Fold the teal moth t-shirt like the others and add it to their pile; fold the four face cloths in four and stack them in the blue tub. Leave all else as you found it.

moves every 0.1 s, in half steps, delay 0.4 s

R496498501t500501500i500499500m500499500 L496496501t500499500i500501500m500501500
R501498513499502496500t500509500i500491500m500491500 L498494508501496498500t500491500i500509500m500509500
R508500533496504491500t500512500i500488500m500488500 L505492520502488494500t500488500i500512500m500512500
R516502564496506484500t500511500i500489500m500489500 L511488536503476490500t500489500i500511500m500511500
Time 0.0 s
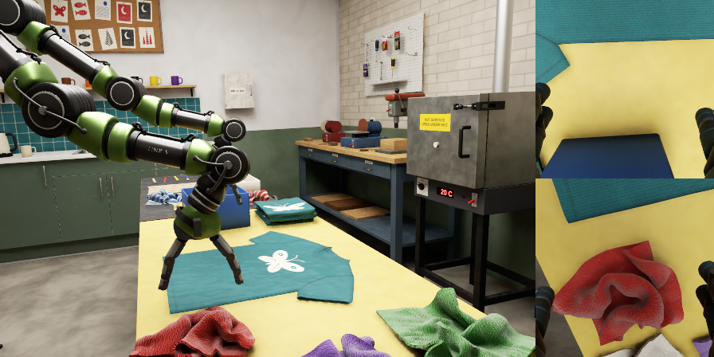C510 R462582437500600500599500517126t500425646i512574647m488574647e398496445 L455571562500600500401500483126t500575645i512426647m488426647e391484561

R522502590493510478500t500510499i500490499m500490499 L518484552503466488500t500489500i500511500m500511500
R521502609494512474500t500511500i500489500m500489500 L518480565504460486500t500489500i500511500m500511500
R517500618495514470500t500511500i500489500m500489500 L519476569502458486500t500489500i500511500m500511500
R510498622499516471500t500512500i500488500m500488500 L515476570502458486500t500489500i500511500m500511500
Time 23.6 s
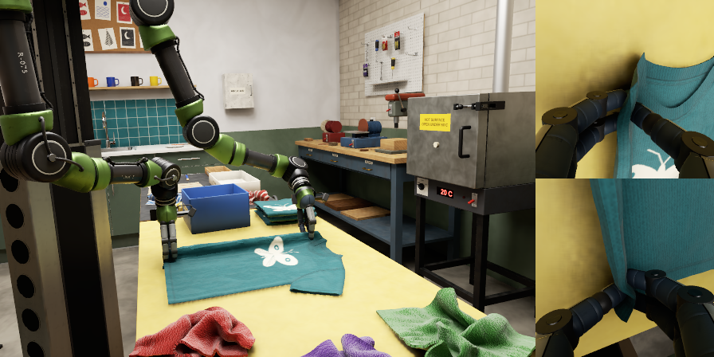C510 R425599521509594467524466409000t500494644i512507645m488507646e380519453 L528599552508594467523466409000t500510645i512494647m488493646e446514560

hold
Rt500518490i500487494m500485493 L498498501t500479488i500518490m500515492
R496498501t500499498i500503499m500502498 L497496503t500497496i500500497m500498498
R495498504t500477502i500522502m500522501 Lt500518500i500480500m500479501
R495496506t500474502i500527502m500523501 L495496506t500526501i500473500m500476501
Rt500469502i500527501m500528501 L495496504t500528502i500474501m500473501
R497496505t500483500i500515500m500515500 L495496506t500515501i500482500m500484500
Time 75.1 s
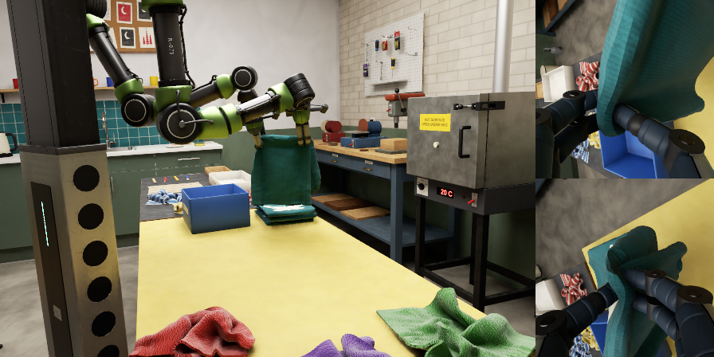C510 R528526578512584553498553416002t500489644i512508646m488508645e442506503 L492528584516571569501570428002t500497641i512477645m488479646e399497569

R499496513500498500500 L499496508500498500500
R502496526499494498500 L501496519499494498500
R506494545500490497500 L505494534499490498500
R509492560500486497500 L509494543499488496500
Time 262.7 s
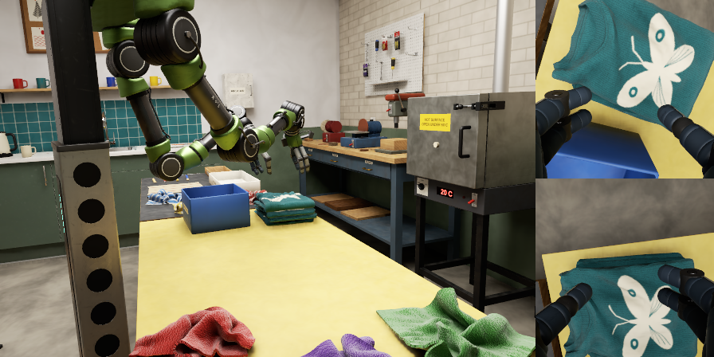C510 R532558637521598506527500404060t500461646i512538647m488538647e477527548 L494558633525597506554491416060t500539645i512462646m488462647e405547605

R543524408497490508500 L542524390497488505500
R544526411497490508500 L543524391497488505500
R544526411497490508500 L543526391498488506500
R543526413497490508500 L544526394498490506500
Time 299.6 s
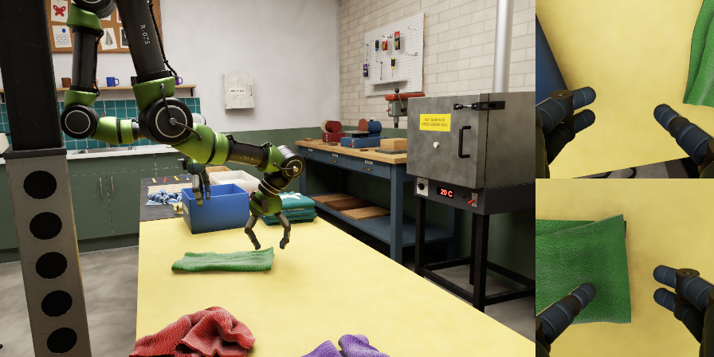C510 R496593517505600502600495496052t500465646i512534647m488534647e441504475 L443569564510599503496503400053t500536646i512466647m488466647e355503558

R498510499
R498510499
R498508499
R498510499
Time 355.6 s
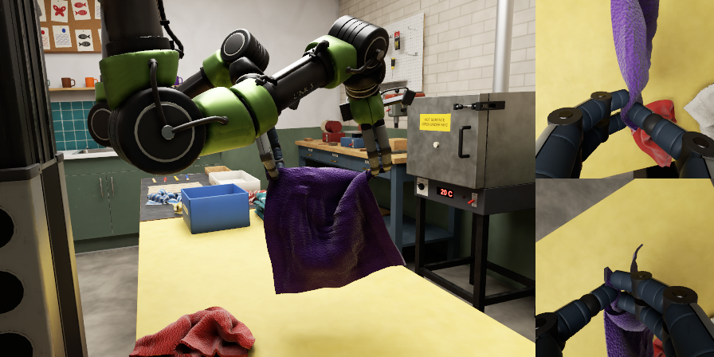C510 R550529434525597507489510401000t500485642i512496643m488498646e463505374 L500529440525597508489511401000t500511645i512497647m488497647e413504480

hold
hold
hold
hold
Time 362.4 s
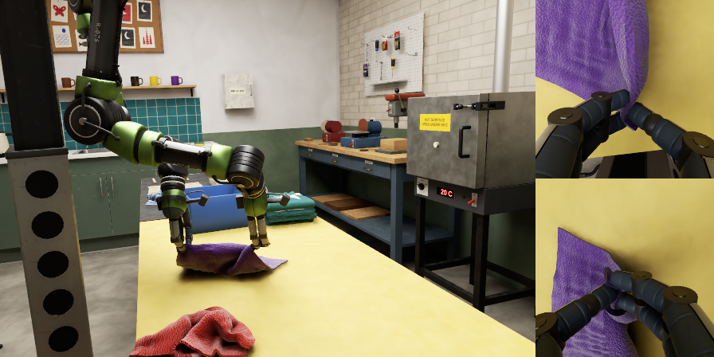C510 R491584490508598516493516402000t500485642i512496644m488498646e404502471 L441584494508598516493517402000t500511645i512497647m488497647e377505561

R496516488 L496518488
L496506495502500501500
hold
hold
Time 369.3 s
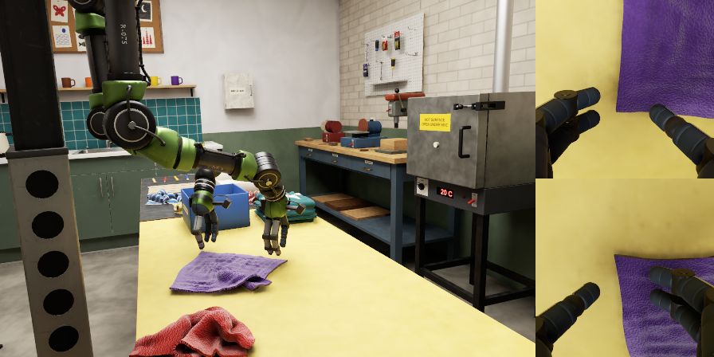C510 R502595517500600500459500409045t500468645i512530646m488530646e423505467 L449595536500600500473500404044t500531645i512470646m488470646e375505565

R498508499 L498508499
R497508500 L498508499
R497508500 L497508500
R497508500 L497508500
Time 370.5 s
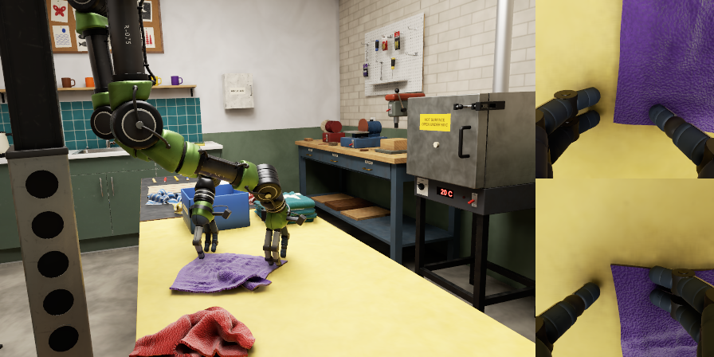C510 R502602517500600499459499409045t500468645i512530646m488530646e427505469 L448602536500600499474499404044t500531645i512470646m488470646e378505564

Rt500505500i500495500m500495500 Lt500495500i500504500m500504500
hold
Ri500495500m500495500 Li500504500m500504500
Rt500505500i500495500m500495500 Lt500501500i500504500m500504500
Rt500504500i500495500m500495500 Lt500501500i500504500m500504500
Rt500504500i500495500m500495500 Li500504500m500504500
Rt500504500i500495500m500495500 L499504502i500504500m500504500
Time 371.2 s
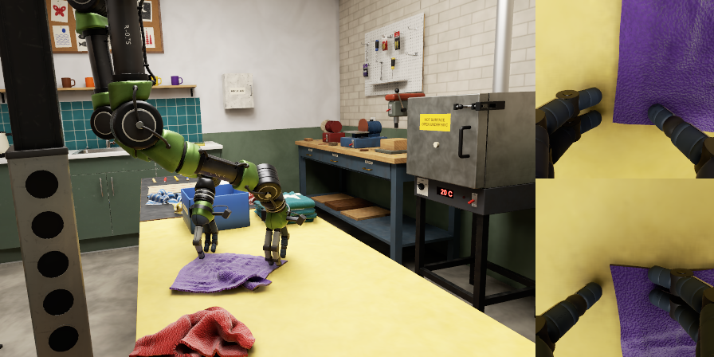C510 R502602517500600499459499409040t500472645i512528647m488529647e427505469 L448602536500600499474499404040t500529645i512472646m488473646e378505564

Rt500504500i500495500m500495500 Li500504500m500504500
Rt500504500i500495500 Li500504500m500504500
Rt500504500i500495500m500496500 Li500504500m500504500
Rt500504500i500495500m500496500 Li500504500m500504500
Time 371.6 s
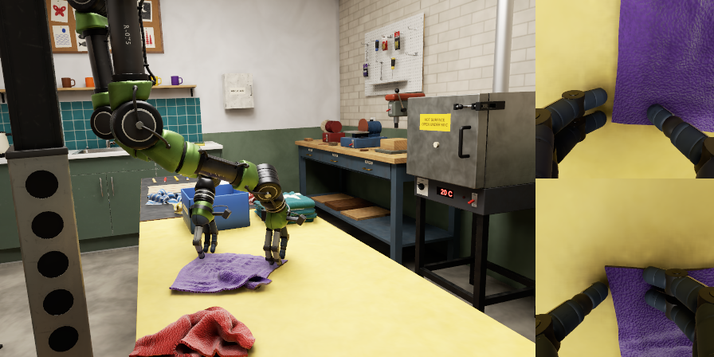C510 R502602517500600499459499409031t500476645i512524647m488525646e427505469 L448602536500600499474499404036t500529645i512476646m488477646e378505564

Rt500504500m500496500 Li500504500m500504500
Rt500504500i500496500m500496500 Li500504500m500504500
Rt500504500i500496500m500496500 Li500504500m500504500
Rt500504500i500496500 Li500504500m500504500
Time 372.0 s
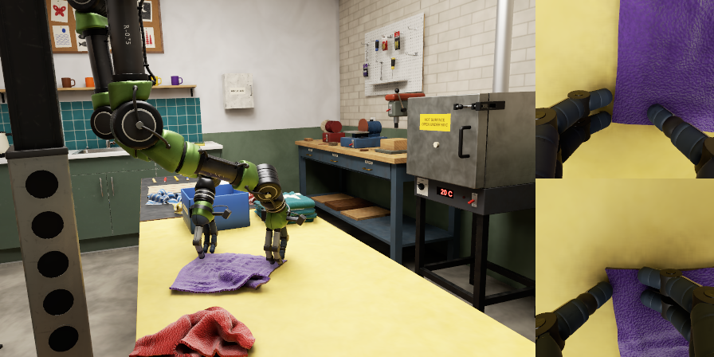C510 R502602517500600499459499409022t500481645i512520646m488521646e427505469 L448602536500600499474499404031t500529645i512481646m488481646e378505564

Rt500504500i500496500m500497500 Li500504500m500504500
Rt500504500i500496500m500497500 Li500504500m500504500
Rt500505500i500496501m500497501 Li500504500m500504500
Rt500505500i500496501m500497501 Li500504500m500504500
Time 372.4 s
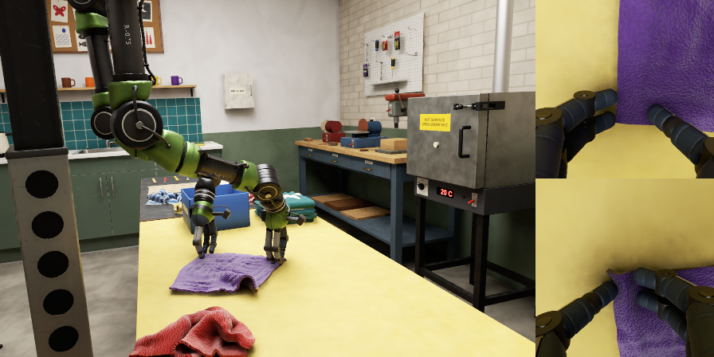C510 R502602517500600499459499409014t500486645i512515646m488517646e427505469 L448602536500600499474499404027t500529645i512485646m488486646e378505564

Rt500505500i500496501m500497501 Li500504500m500504500
Rt500505500i500495500m500496500 Li500504500m500505500
Rt500506500i500494500m500495500 Li500504500m500505500
Rt500502499i500499499m500494500 Li500504500m500505500
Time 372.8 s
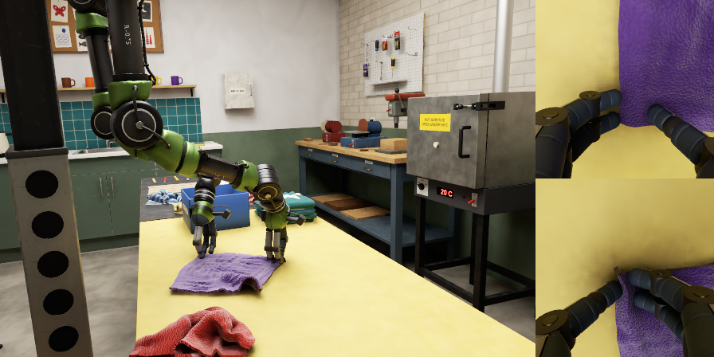C510 R502602517500600499459499409006t500490645i512511646m488514646e427505469 L448602536500600499474499404023t500529645i512490646m488490646e378505564

Li500505500m500505500
Rt500504498i500497499m500498499 Li500505500
Rt500514494i500489496m500492496 Lt500496500i500503499m500503499
Rt500523488i500482493m500485493 Lt500485496i500509495m500510495
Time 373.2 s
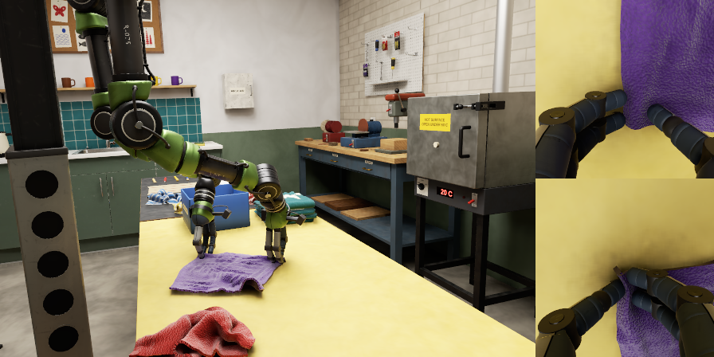C510 R502602517500600499459500409002t500493647i512510648m488513647e426505469 L448602536500600499474499404018t500529645i512494646m488495647e378505564

Rt500529483i500477489m500479490 Lt500475491i500516490m500516490
Lt500474490i500517490m500518490
Rt500527483
Li500513493
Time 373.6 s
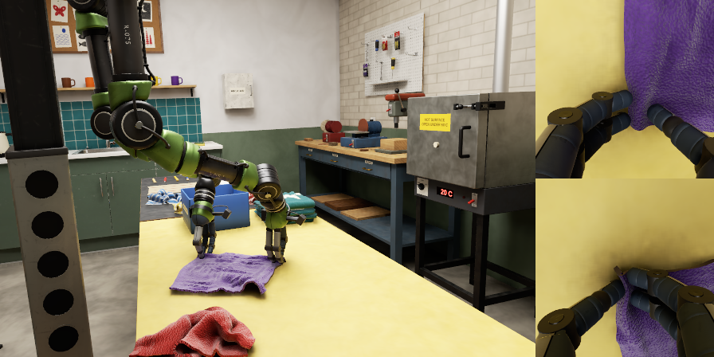C510 R502602517500600499459499409001t500493646i512510647m488511647e427505469 L448602536500600499474499404013t500529645i512499646m488499647e378505564

hold
Li500513493
hold
Li500513493
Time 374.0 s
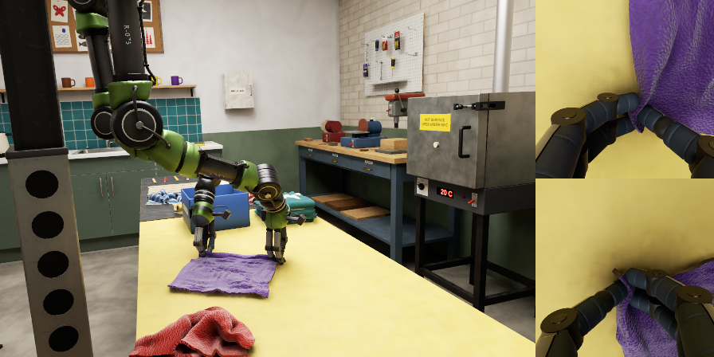C510 R502602517500600500459500409000t500495646i512509647m488510646e427505469 L448603536500600500474500404000t500519642i512505643m488505644e378505564

hold
R497502500 L497498500
R498490503501496498500 L499486502
R499472509502494497500 L499470504501500498500
R501448516502490494500 L501448508502500494500t500480492i500513492
R502430521502488494500 L499432512503502492500
R502420526500486493500 L499420512503502492500
R501418527500486493500 L500418514502502494500
R501418530502486494500 L499418516502500494500
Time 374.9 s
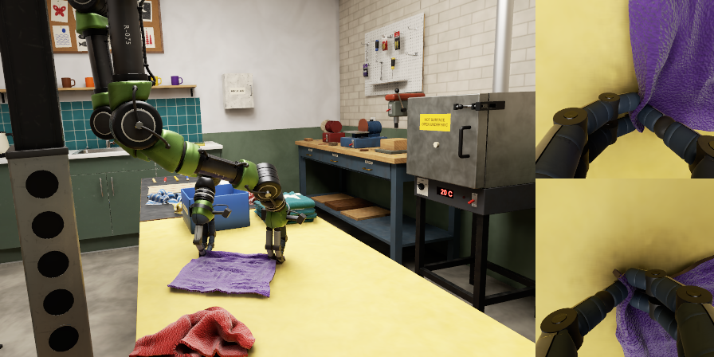C510 R502601517501600500461500408000t500496645i512508647m488510646e426505468 L448601536500600500474500403000t500519643i512505643m488505644e377505564

R502418533502488494500 L499420519502500494500
R499420536503488492500 L495420518503496492500
R496420537501490491500 L493422520501494491500
R493422539501490491500 L491422520501490491500
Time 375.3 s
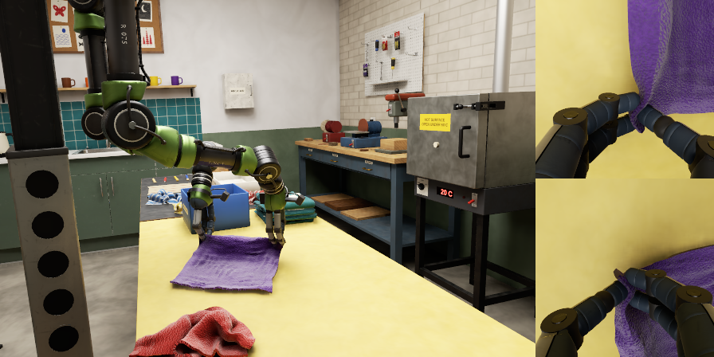C510 R503587522505600501469502405000t500496645i512508647m488510646e422505466 L449587539505600501473502404000t500519643i512505643m488505644e368505566

R493422539501490491500 L491422523501490491500
R493422539501490491500 L491424523501490491500
R494422540501492491500 L491424523501492491500
R494422540501492491500 L491424523501492491500
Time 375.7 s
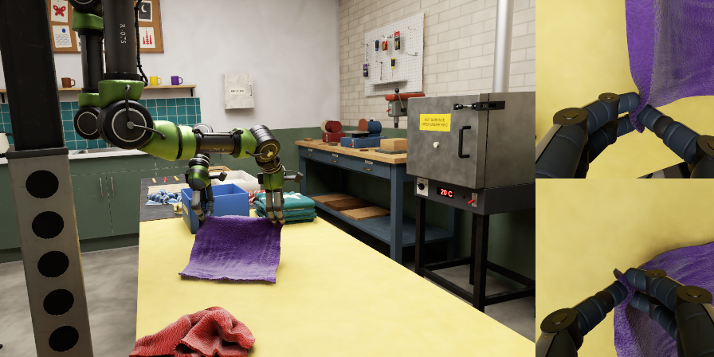C510 R503573528510600502475505403000t500496645i512508647m488510646e421505465 L448573542510600502475504403000t500519643i512505643m488505644e361505566

R494424540501492491500 L492424521503492492500
R493424539501492491500 L491424523503492492500i500514492
R493424539503492492500 L492424521501492491500
R493422539501490491500 L490424522501492491500
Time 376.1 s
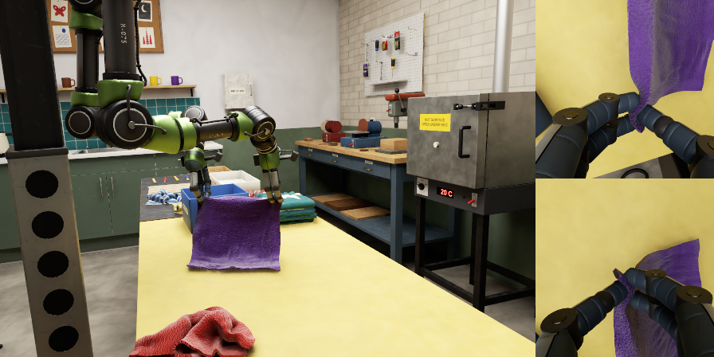C510 R503562534514599503480506402000t500496645i512508647m488510646e421505464 L447562546514599503480506402000t500519643i512505643m488505644e357504566

R494422540501490491500 L491424523501492491500
R494428537501492491500 L491428520503492492500
R494436533502494494500 L492436519502492494500
R496450524501496496500 L492450514502494494500
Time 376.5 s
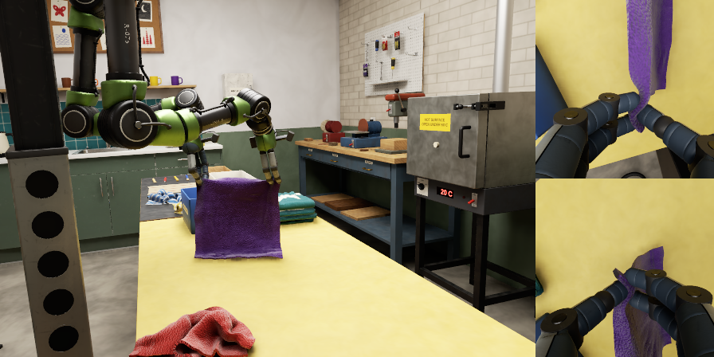C510 R502547542520598505486508401000t500496645i512508647m488510646e424505466 L446547550520598505486508401000t500519643i512505644m488505644e352503565

R496464517501496496500 L495464511501496496500
R496478509 L497480505
R498488503501498498500 L497490500
hold
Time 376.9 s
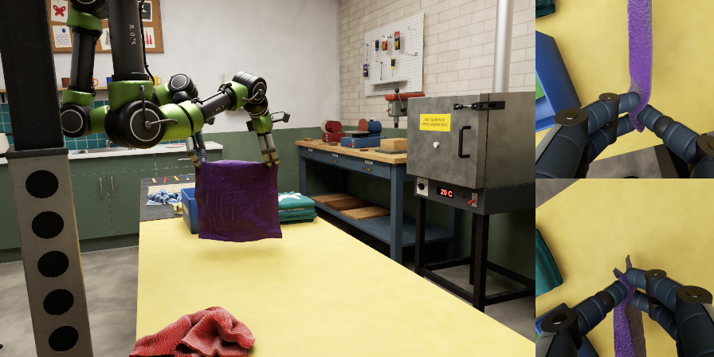C510 R501535548524597507491509401000t500496645i512508647m488510646e427505469 L445535554524597507491509401000t500519643i512505644m488505644e350503564

hold
R498500499
hold
hold
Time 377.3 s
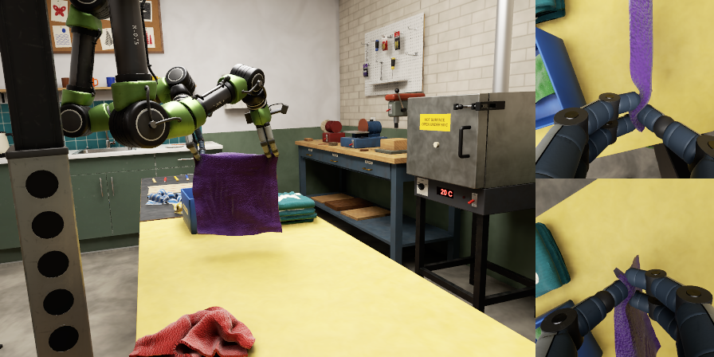C510 R501532550525597507492509401000t500496645i512508647m488510646e428505469 L445532555525597507492509401000t500519643i512505644m488505644e350503564

hold
hold
hold
hold
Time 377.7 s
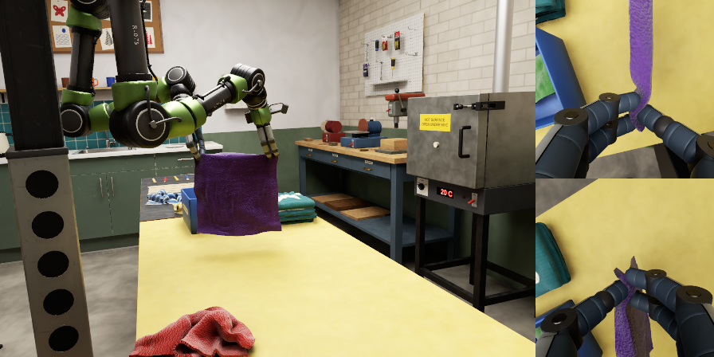C510 R501532550525597507493510401000t500496645i512508647m488510646e428505469 L445532555525597507492509401000t500519643i512505644m488505644e350503564

hold
hold
hold
R495512494499500502500 L495512494
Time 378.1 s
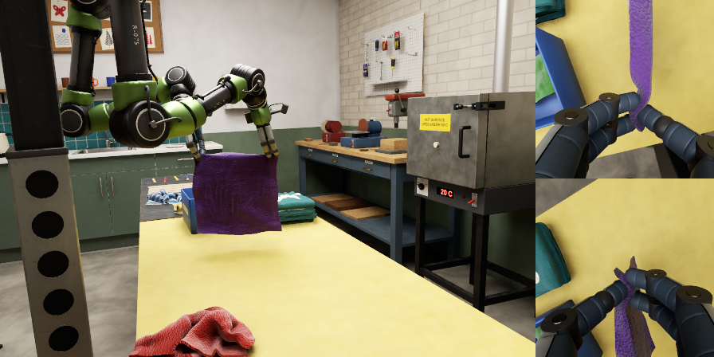C510 R501532550525597507493510401000t500496645i512508647m488510646e428505469 L445532555525597507492509401000t500519643i512505644m488505644e350503564

R490526486 L489526488499500502500
R488540472499500504500 L487540474499500504500
R487546459498500506500 L486548461497500508500
R488548448497500508500 L489550446497500508500
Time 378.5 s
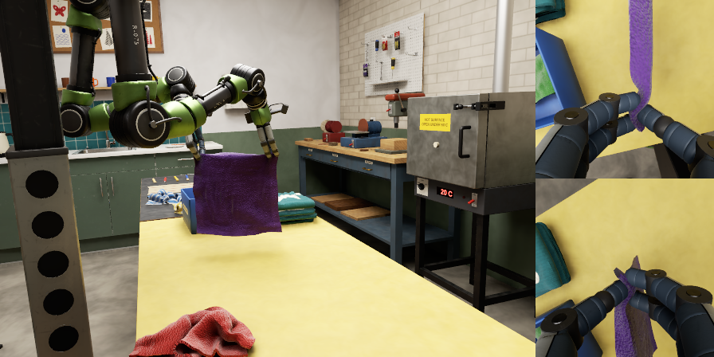C510 R501532550525597507493510401000t500496645i512508647m488510646e428505469 L445532555525597507492509401000t500519643i512505644m488505644e350502564

R491548440499500509500 L491548440496500509500
R491546435499500509500 L493544437500500507500
R493544434501498508500 L494542435501500506500
R493544434 L494542432502498504500
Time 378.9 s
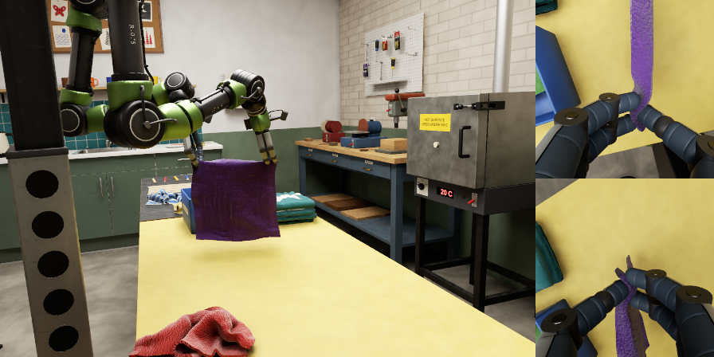C510 R499537546523597507492509401000t500496645i512508647m488510646e425505467 L443538552523597507492509401000t500519643i512505644m488505644e348502565

R494542432502498504500 L494542432502498504500
R493542434502500504500 L493542434502498504500
R493542434504500505500 L493544434502500504500
R494544435 L491544435502500504500
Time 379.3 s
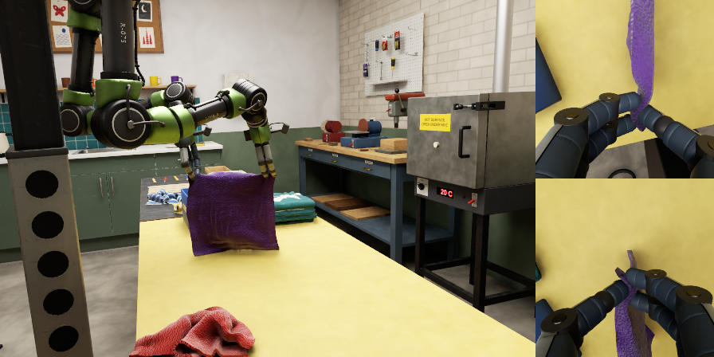C510 R498546536518598506492508401000t500496645i512508647m488510646e420505463 L442546541518598507492508401000t500519643i512505644m488505644e349502569

R494546435503500502500 L494546435502500504500
R495548438502500504500 L493546437502500504500
R492550438502500504500 L494548439502500504500
R494550439502498504500 L494548439502500504500
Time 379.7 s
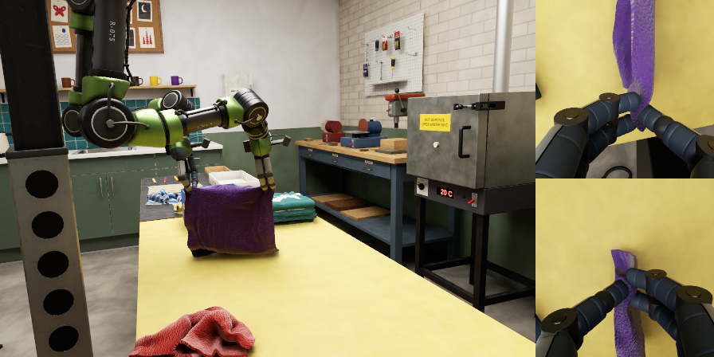C510 R497553525515599508492509401000t500496645i512508647m488510646e413504461 L441553530515598509493510401000t500519643i512505644m488505644e353503572

R494550439502498504500 L494550439502500504500
R494550439502498504500 L494550439502500504500
R494550439502500504500 L494552439502498504500
R492552441502500504500 L492552441
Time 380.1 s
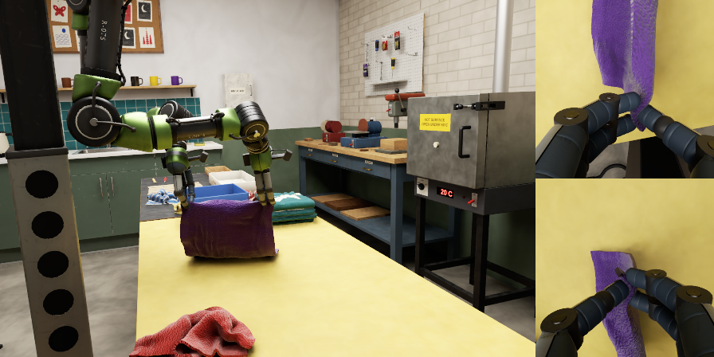C510 R496561514513599510492511401000t500496645i512508647m488510646e407503462 L440561519513599511492512401000t500519643i512505644m488505644e359504573

R494552442 L494552442500500503500
R496552443 L493552444
R495552445499500502500 L493552444
R494548449 L495548448497500500500
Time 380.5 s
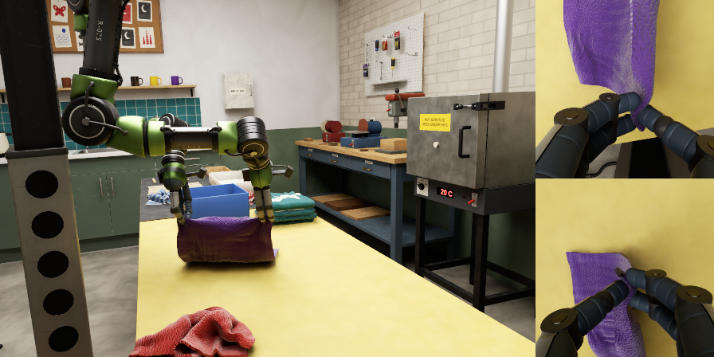C510 R495570504510599512493512401000t500496645i512508647m488510646e405502465 L439570509510599513492513401000t500519643i512505644m488505644e366505570

R493544454 L493544454
R496534463 L496534463497500500500
R497524473 L496526475499500502500
R498514486499500502500 L496514485
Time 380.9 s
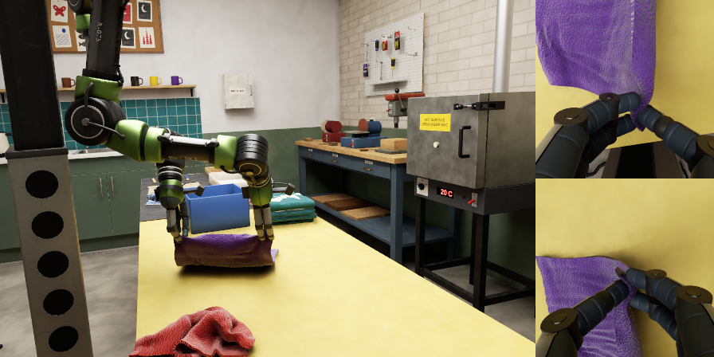C510 R495579494509599513493513401000t500496645i512508647m488510646e406503470 L439579499509599513492514401000t500519643i512505644m488505644e372505566

R497506493
hold
L500498500
hold
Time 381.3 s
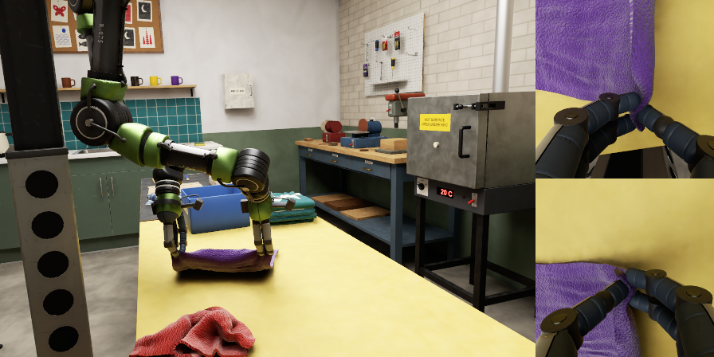C510 R494586487508599512492513401000t500496645i512508647m488510646e408503472 L438586492508599513492513401000t500519643i512505644m488505644e376505561

hold
hold
R499496509 L499496509497500500500
R499492519497500500500 L500492517
R502488533496498499500 L501488530494498501500
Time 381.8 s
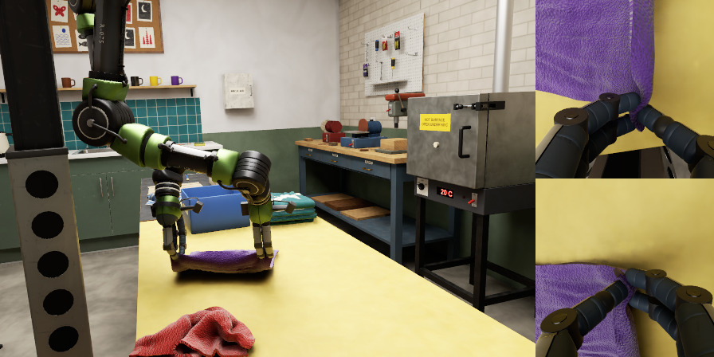C510 R494587486507599512492513401000t500496645i512508647m488510646e408503472 L438587492508599512492513401000t500519643i512505644m488505644e377505561

R501484540493498500500 L503486538493498500500
R504482544491498499500 L502484546490498500500
R504480547491498499500 L504482547491498499500
R504482547493498500500 L502482546492498501500
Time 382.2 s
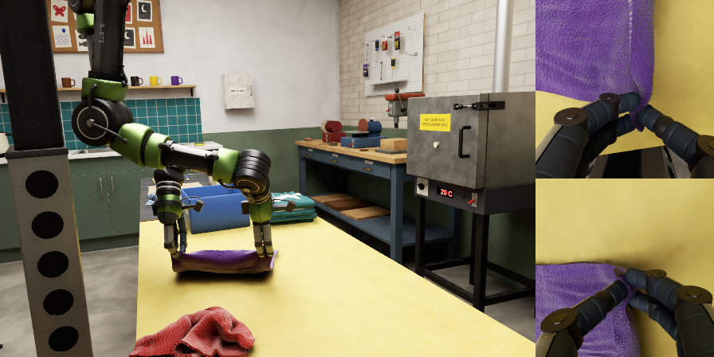C510 R494586489507599511492511401000t500496645i512508647m488510646e408503471 L438586494508599511492511401000t500519643i512505644m488505644e375505563

R504484547492498501500 L502484546492498501500
R503488548490498500500 L504490547490498500500
R503494548490498500500 L503496548488500499500
R502500550487500501500 L503500548488500499500
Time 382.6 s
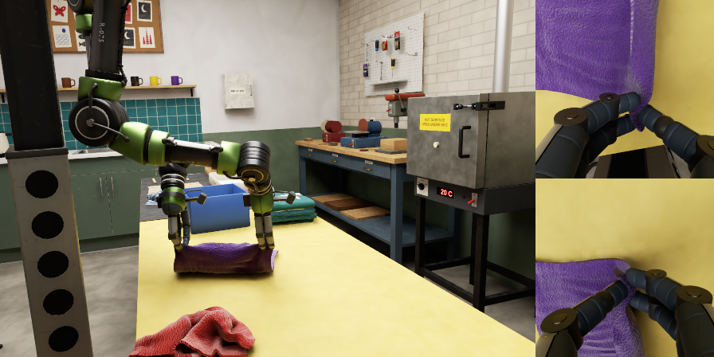C510 R495583496507600506494506400000t500496645i512508647m488510646e408503468 L439583501507600505494506400000t500519643i512505644m488505644e370505567

R503506548487500501500 L502506550487500501500
R503508548486500500500 L500510549486500500500
R501512547486500500500 L500512549484500501500
R501512547486500500500 L501514547484500501500
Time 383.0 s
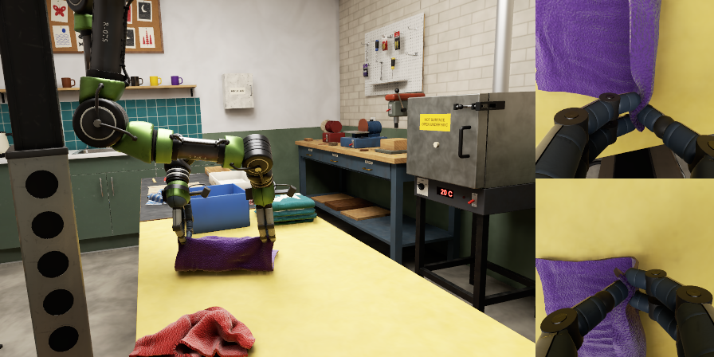C510 R496582503507600500494501400000t500496645i512508647m488510646e410503465 L440582508507600500494500400000t500519643i512505644m488505644e366505569

R500514546487502501500 L502516546486500500500
R501516544486500502500 L502518546487500501500
R502520543486500502500 L501522544487500501500
R501524540486500502500 L500524542488500504500
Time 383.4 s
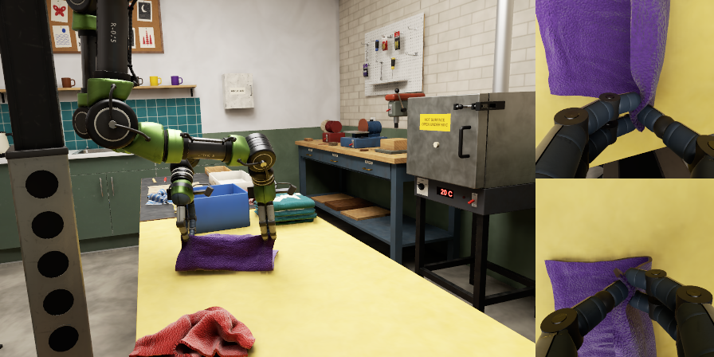C510 R496584512506599490494491401000t500496645i512508647m488510646e417504464 L440583517506599490494490401000t500519643i512505644m488505644e361504570

R500528539488500504500 L501528540488500504500
R501528537488500504500 L501530540488500504500
R501530537488500504500 L501532537488500504500
R501532537488500504500 L501532537488500504500
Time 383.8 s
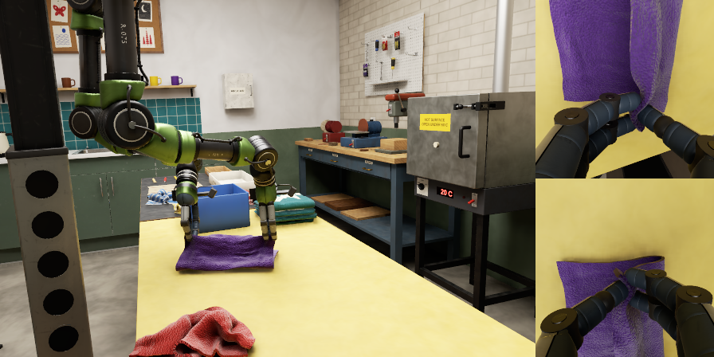C510 R497587519505598482494482402000t500496645i512508647m488510646e424505466 L441587525505598482494482402000t500519643i512505643m488505644e360504568

R500532534488500504500 L500532534488500504500
R500530532489500502500 L500532532489500502500
R500528524490498500500 L500530524492500501500
R499522519493498500500 L499524519493500500500
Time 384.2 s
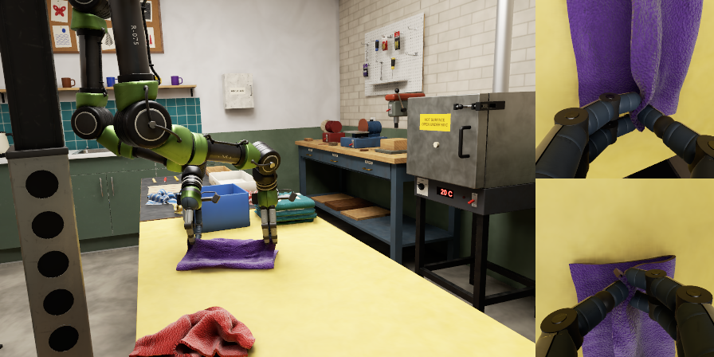C510 R497592525503597475494475403000t500496645i512508647m488510646e429505470 L441592530503597475495475403000t500519643i512505643m488505644e362505566

R498516513 L501518513494500501500
R499508509497500500500
R498504503 L498504503
hold
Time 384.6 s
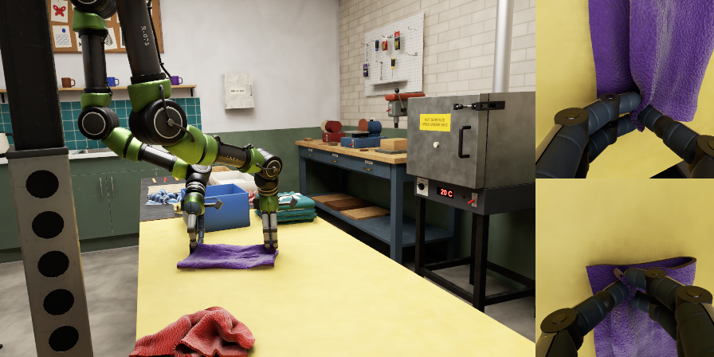C510 R498597530502595468495469405000t500496645i512508647m488510646e436505477 L441597535502595469495469405000t500519643i512505643m488505644e367505565

hold
hold
R499498502t500525485m500481491 L499500502i500513493
R500498503t500514491i500488494m500489495 L500500503t500488496i500501498m500502497
